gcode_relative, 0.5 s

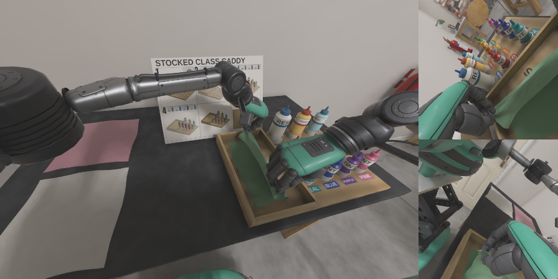R 312 -212 104, 0 12 -99, -3 99 12, 0, tips 15 41 123, 21 55 125, 5 54 125, -13 50 122, -28 52 109. L 536 -214 97, 28 -1 -96, -2 100 -2, 0, tips 15 -40 123, 21 -53 126, 4 -52 125, -13 -47 122, -27 -49 109. Base. Head -9 31. Camera 183 -14 400, 71 -13 -69, -15 -99 3

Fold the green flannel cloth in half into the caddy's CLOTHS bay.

T1 G91 G1 X-1.0 Y28.9 Z-36.6 A6.4 B0.2 C-1.2 S0.0
T2 G91 G1 X0.4 Y24.8 Z-20.3 A9.7 B-4.0 C1.9 S0.3
